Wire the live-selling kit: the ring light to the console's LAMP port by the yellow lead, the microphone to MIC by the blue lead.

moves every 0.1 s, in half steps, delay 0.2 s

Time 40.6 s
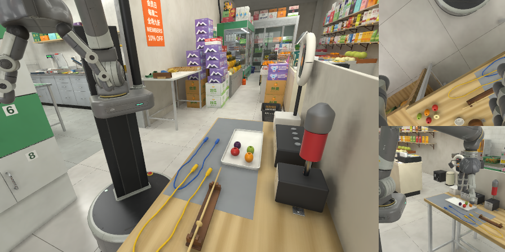C523 R429514346500600500586500552152t500408676i530590678m500590678r470590678e408427441

hold
Ri500503499r500503499
Ri500513494r500513494
Ri500520490r500520490
Ri500528482r500528482
Ri500522485r500522485
Ri500515489r500515489
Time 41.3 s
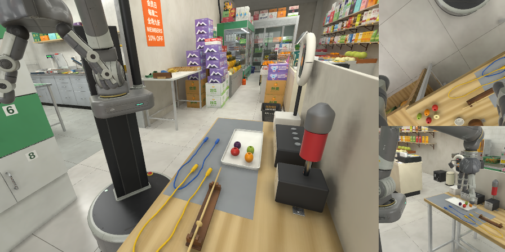C523 R429514346500600500586500552152t500408676i530609669m500590678r470609669e408427441

Ri500507494r500507494
hold
Rt500501500i500501499m500499500r500501499
R504502502500498500500t500509500m500491500
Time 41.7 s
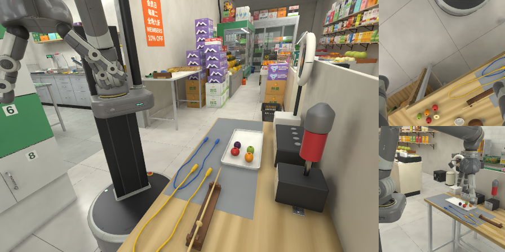C523 R429514346500600500586500552152t500407676i530622660m500590678r470622660e408427441

R510508503498494499500t500512500m500488500
R517514507498490499500t500511500m500489500
R523518508498486499500t500509499m500490499
R529524509499480497500t500508499m500489499
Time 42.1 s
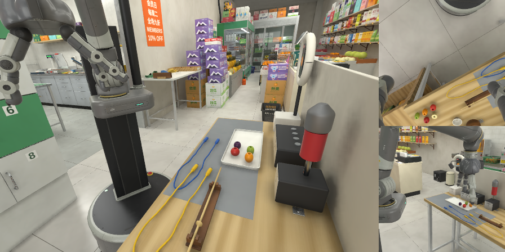C523 R431516347500600499583500555137t500418676i530623659m500578679r470623659e408427441

R533530511497478496500t500507500m500489500
R538536513496474495500t500507500m500488500
R545538517496470495500t500507500m500488500
R550542517496468495500t500508500m500488500
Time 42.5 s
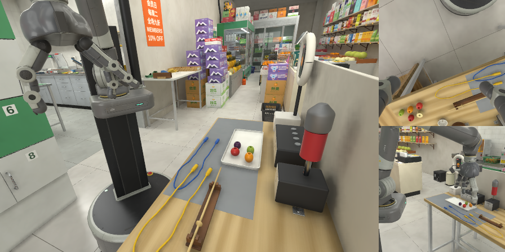C523 R440524349503600498571499571113t500427676i530623659m500563678r470623659e409427441

R551544515498468495500t500508500m500488500
R551544518498468495500t500508500m500488499
R550544517497468494500t500509500m500488494
R550544517497466494500t500509499m500488488
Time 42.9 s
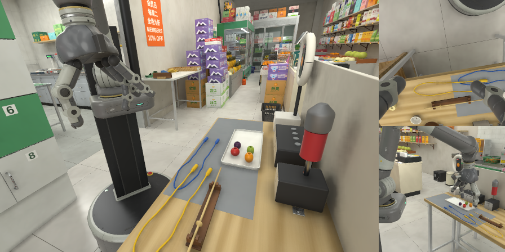C523 R451533353507600497551499586090t500436676i530623659m500549677r470623659e410427440

R550544517498466495500t500510500m500487484
R551544515499468493500t500510500m500489488
R550544517499468493500t500510499m500489493
R550544517499466493500t500511493m500490498
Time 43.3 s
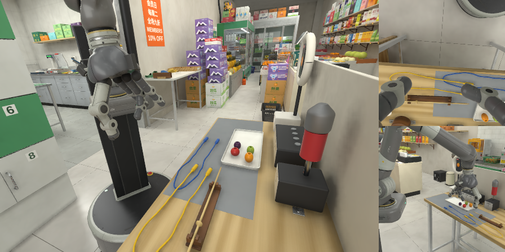C523 R461542356511599498530498595066t500445676i530623659m500534662r470623659e413429436

R552544516499466493500t500512488m500494499
R551544515499468493500t500512484m500495500
R551544518499468493500t500512487m500496500
R550544517501468494500t500509492
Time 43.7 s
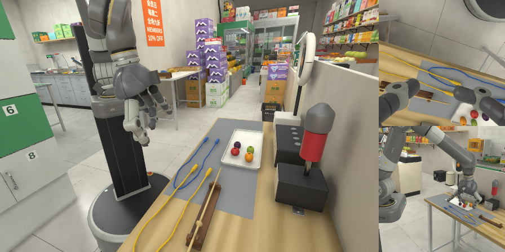C523 R472552360516599502505498600042t500460666i530623659m500525660r470623659e416432429

R551544515501466494500t500507497e501526451
R551546515501466494500t500506500e489532440
R549544514501468494500t500505501e484538433
R551542515502470492500t500503500m500499499e483542430
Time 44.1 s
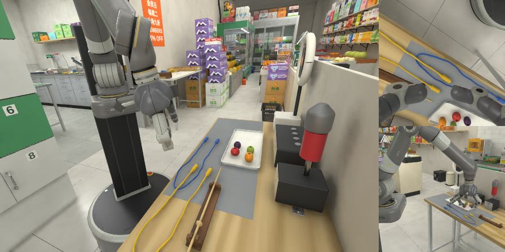C523 R485563364519598508476497597028t500470657i530623659m500522660r470623659e416437418

R549542514504470493500t500504499i500500499m500495498r500500499e485548431
R541540513503474495500t500504500i500502498m500499500r500502498e488550437
R533538511502478496500t500502499i500502498m500496499r500502498e491546448
R525534509502484496500t500505498i500499500m500494497r500499500e494540456
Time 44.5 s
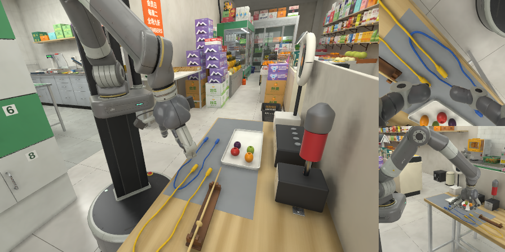C523 R495572367520597514455496589022t500475657i530620661m500520659r470620661e414448404

R515532506501490498500t500501501i500505496m500502501r500505496e492534464
R507526504e491526475
R502518501t500499501i500507494r500507494e491518482
R500510500m500503501e494510490
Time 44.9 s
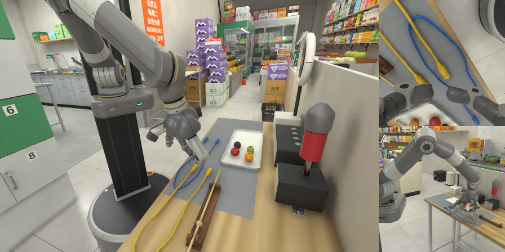C523 R498578368520597516449496586020t500476658i530621661m500519659r470621661e412456395

R500504500
hold
R500500500
hold
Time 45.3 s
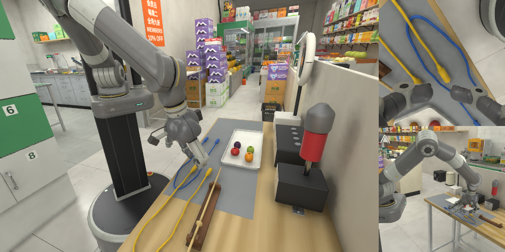C523 R498580368520597516450496586023t500476658i530625657m500522660r470625657e412457394

R499510502
R498526504501498498500e490522481
R495538504e482534470
R496542503e484536471
R498534504498500499500e491528479
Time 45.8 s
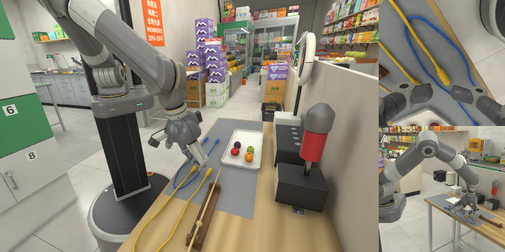C523 R498584369521596517449496586023t500476658i530625657m500522660r470625657e410461391

R501524503t500502500m500499500
R499512502t500506500m500495500
R497510501t500505501
R497512501t500499501m500495500
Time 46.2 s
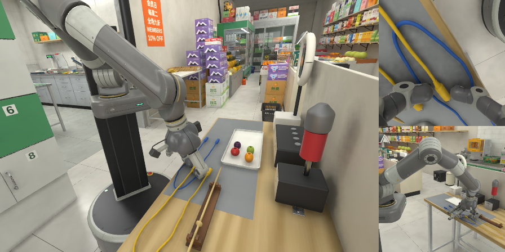C523 R498590369521596516449497586022t500476657i530625657m500522660r470625657e409465388

R496514503m500495500
hold
Rm500496501
Rm500496501
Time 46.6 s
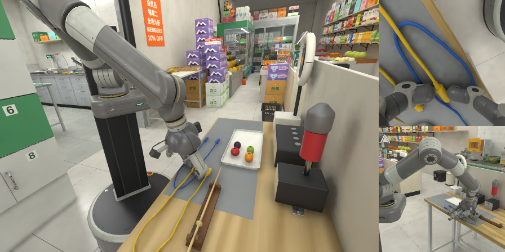C523 R498590369522596515449498586014t500478656i530625657m500515659r470625657e409465388

hold
Rm500496501
Rm500500501
Rt500506499i500498502m500491496r500498502
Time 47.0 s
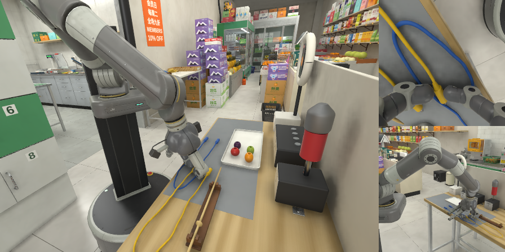C523 R498590369522596515449498586011t500477656i530625657m500511659r470625657e409465388

Rt500513495i500494505m500482489r500494505
Rt500517492i500491508m500476483r500491508
Rt500517493i500491507m500477484r500491507
Ri500492506r500492506
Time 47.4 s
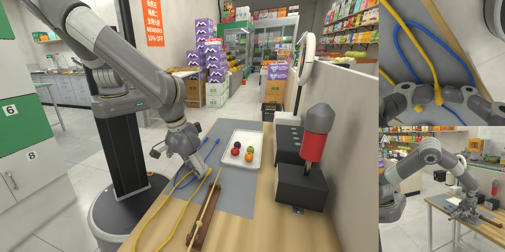C523 R498590369522596515448498586005t500480655i530621660m500508658r470621660e409465388

Ri500492506r500492506
Rt500516493i500492505m500476484r500492505
R497512505i500492505r500492505
hold
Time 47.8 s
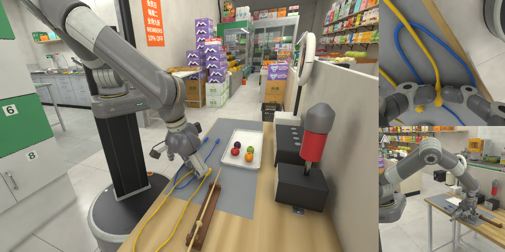C523 R498590369522596515449498586004t500481655i530610669m500508658r470610669e409465388

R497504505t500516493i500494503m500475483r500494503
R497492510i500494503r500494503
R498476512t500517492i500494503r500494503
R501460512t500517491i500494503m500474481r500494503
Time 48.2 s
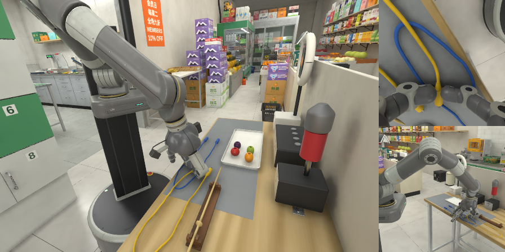C523 R498589369521596516449497586004t500481656i530602673m500508660r470602673e409464388

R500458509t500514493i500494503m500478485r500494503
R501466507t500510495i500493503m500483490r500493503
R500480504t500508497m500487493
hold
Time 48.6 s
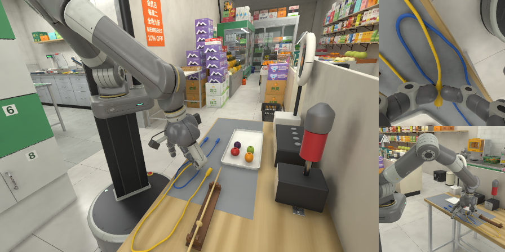C523 R498581372521596516449497586003t500482657i530595676m500508660r470595676e407460392

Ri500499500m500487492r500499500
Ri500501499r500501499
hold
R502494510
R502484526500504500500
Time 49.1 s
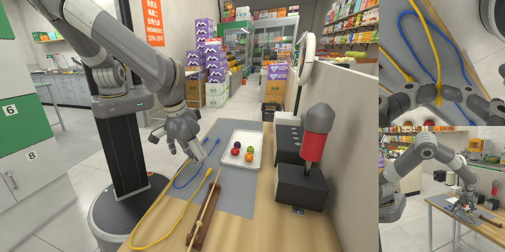C523 R498580372521596516449497586003t500482658i530593677m500508660r470593677e407459392

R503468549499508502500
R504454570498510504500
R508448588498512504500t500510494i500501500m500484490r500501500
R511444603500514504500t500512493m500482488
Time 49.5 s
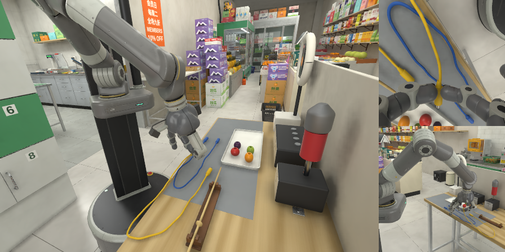C523 R498575380521597515452497588003t500482658i530593676m500508660r470593676e407451399

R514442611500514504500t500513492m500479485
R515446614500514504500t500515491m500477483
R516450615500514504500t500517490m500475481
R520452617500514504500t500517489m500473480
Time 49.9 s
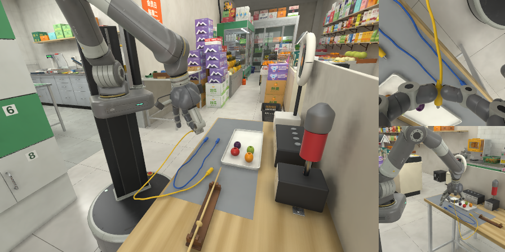C523 R501563402520597511462497593003t500482658i530595676m500508660r470595676e409437417

R523456619500514504500
R525458620502514505500
R524462617502514505500
R525462615500514504500
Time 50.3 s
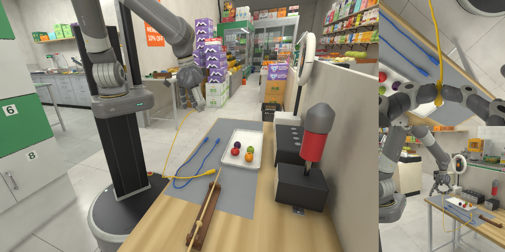C523 R506552431517598507475497597003t500482658i530595676m500508661r470595676e413429436

R526462618501514503500
R527462620503514504500
R527464616502514505500
R530466611500514504500
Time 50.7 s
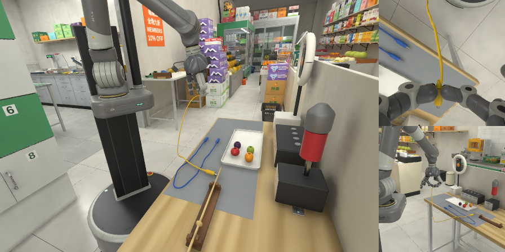C523 R512543458515599505486497599003t500482658i530595676m500508661r470595676e416425450

R538474604502514505500e553516472
R552488586502516505500e583534437
R567502567502520505500e604548435
R584524533503522504500e611556452
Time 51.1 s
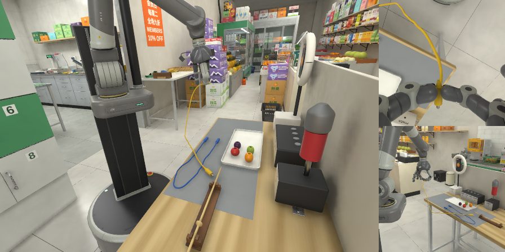C523 R520538480511599503498497600003t500482658i530595676m500508661r470595676e428429446

R598546498503522504500e610560472
R599560462504520502500e593558481
R594564441503518499500
R587564433503516499500
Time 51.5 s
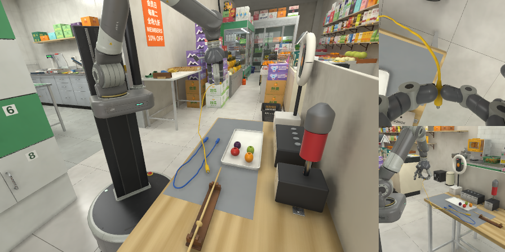C523 R540547481508600503515496599003t500482658i530595676m500508661r470595676e452442438

R585566429503514499500
R585566429501514498500
R585564429501516498500
R587564430501514498500
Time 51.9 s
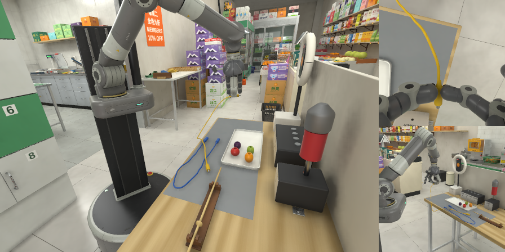C523 R557560469506600504525495597003t500482658i530595676m500508661r470595676e468457434

R587564430503514499500
R577558436501512498500
R564552448499510497500
R547538466
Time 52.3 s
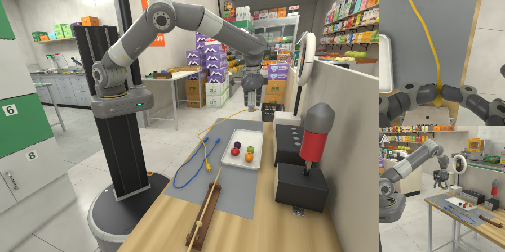C523 R575574455505600505536494593003t500482658i530595676m500508661r470595676e481476433

R532526478
R515512488
R504502493501500498500t500516490i500499500m500475482r500499500
Rt500513492i500497501m500480486r500497501
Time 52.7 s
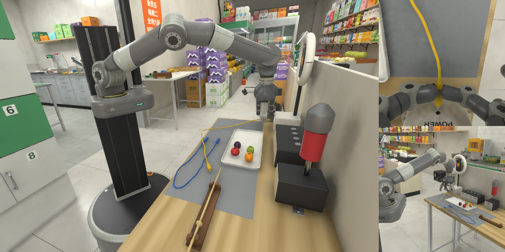C523 R584582448506600504539494592003t500482658i530595676m500508661r470595676e486485435

Rt500509494i500495502m500485490r500495502
Rt500508495i500498501m500487492r500498501
Ri500501500r500501500
hold
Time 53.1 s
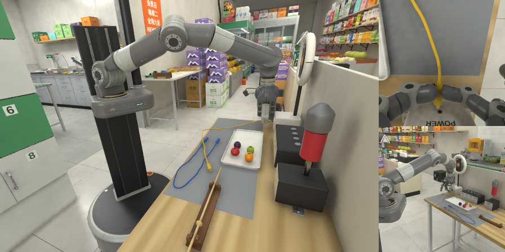C523 R585582448506600504539493592003t500482658i530591677m500508661r470591677e486485434

hold
R504498500502500501500
R508498502503500504500
R508498502502500505500i500501499r500501499
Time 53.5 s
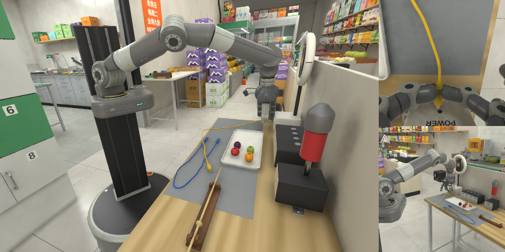C523 R585582448506600505539493592003t500482658i530593677m500508661r470593677e486486434

R509498500
R509500496
R509500496
R508500497500500500500t500510494i500501500m500484490r500501500
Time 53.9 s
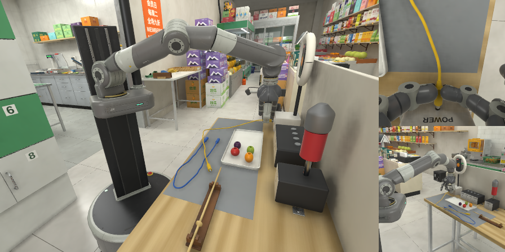C523 R587582448504600506539493592003t500482658i530594676m500508661r470594676e489489437

Rt500512493m500482488
R504500497t500514492m500480486
Rt500515491m500477484
R504498497t500517489m500474480
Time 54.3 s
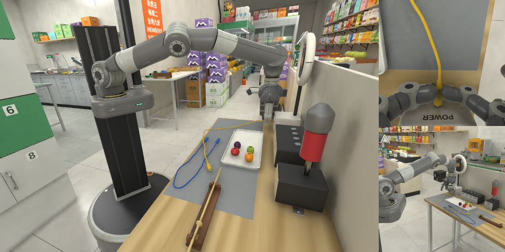C523 R587582448503600506539493592003t500482658i530595676m500508661r470595676e489490437

R506498497
R510498494
R514498491
R516498491
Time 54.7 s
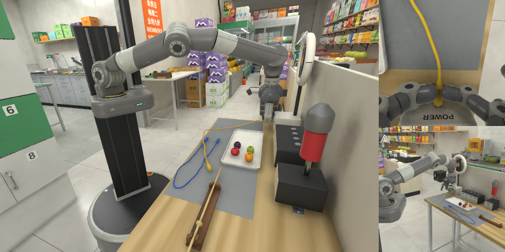C523 R588582448503600506539493592003t500482658i530595676m500508661r470595676e489491438

R517496489
R515496490
R515496490
hold
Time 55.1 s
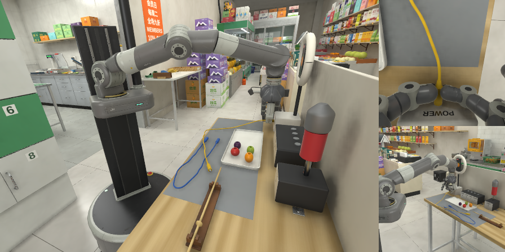C523 R589582447503600506539493592003t500482658i530595676m500508661r470595676e491493439

hold
R507498495
R501498498
R498498499
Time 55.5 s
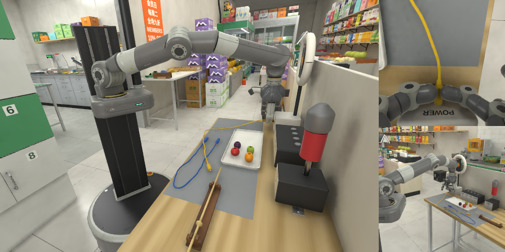C523 R589582447503600506539493592003t500482658i530595676m500508661r470595676e490493439

R497498501
hold
R497498501
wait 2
Rt500509495m500485491
Rt500501500m500499500
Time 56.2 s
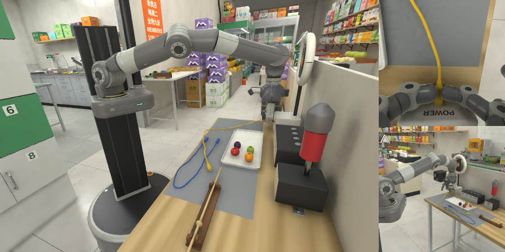C523 R589582447503600506539493592003t500482658i530595676m500508661r470595676e490491438

Rt500498500m500501500
Rt500497500m500503500
Rt500496499m500504499
Rt500493500i500508496m500510499r500508496
Ri500517491r500517491
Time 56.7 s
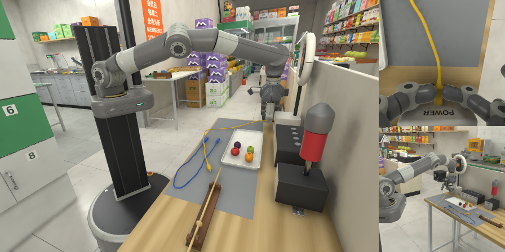C523 R589581447503600506539493592007t500480658i530595676m500510661r470595676e490491438

Rt500499500i500517490m500506500r500517490
Rt500503500i500516489r500516489
Rt500504500i500515489r500515489
R491492500500502500500
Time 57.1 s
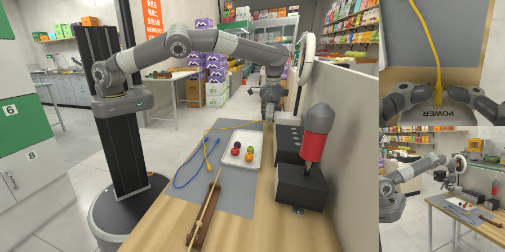C523 R588581447503600506539493592020t500475658i530610668m500519660r470610668e490491438

R478478504500504500500i500507494r500507494
R463464497502520501500i500502498r500502498
R449454480501546503500i500501499r500501499e458436464
R445454462503568504500i500505496r500505496e452434463
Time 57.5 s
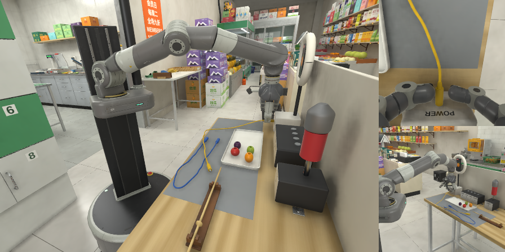C523 R585578448504600506542493590017t500479658i530622659m500519660r470622659e486484435

R447460454504580505500e454438471
R451466452504584505500t500498500i500503497m500502500r500503497e457446479
R453468448504584505500e456450481
R452466445504584505500
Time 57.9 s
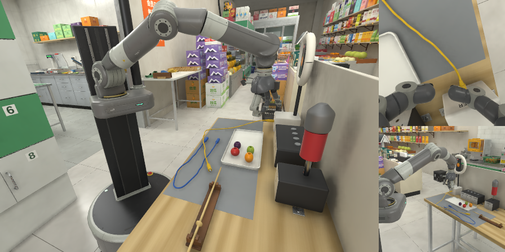C523 R574569440505600506582493556017t500479658i530625657m500519660r470625657e475470429

R453466448505586503500
R453470448506586501500
R453472448506584501500
R453476448506584501500
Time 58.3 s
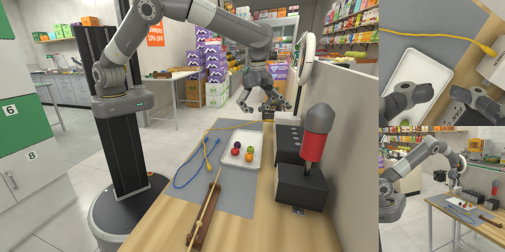C523 R564562428507600505600493494020t500477658i530625656m500521660r470625656e465458426

R452482450504584500500
R452486450503584499500
R453490448504586497500
R453496448505584496500
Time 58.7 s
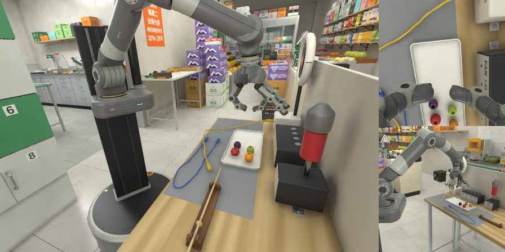C523 R552557415511599503570494428021t500477658i530625656m500521660r470625656e455449428

R452500450504584497500
R452504450502584496500
R454508451500584496500e478478516
R452514450500584496500
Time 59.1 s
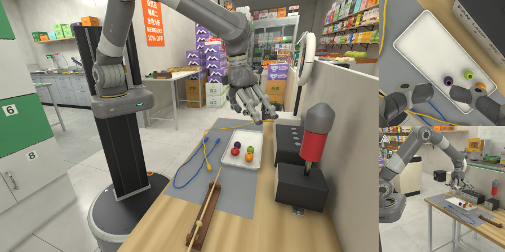C523 R542557404514599497511496401021t500477658i530625656m500521660r470625656e448442432

R451518447498586495500
R454522451497586496500
R454526451497584496500
R454530451496584495500
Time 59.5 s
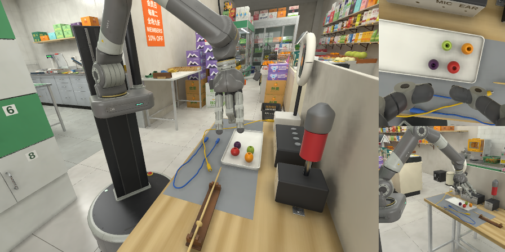C523 R531561392513598488448496415021t500477658i530625656m500521660r470625656e447440436

R454530451495584497500
R454530451494586499500
R454532451494586499500
R457534453494580499500
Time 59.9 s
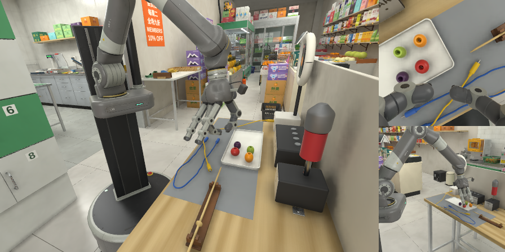C523 R522567382506598480410497456021t500477658i530625656m500521660r470625656e451441439

R461536454493574501500e538528497
R470540466495556502500
R481540481497532501500
R492528494497514501500
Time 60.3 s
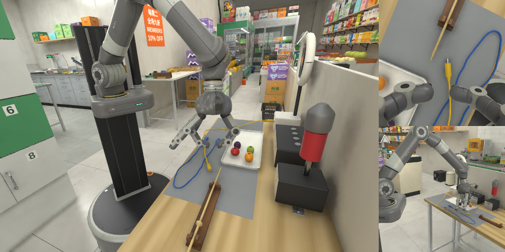C523 R512576371492597476402497518021t500477658i530625656m500521660r470625656e459447439

R498512499
hold
hold
R496516500
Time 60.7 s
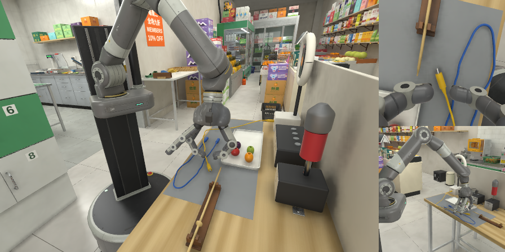C523 R511580371490597476403496525021t500477658i530625656m500521660r470625656e462449438

R494534499
R494544499500498500500
R496542500
R497530501
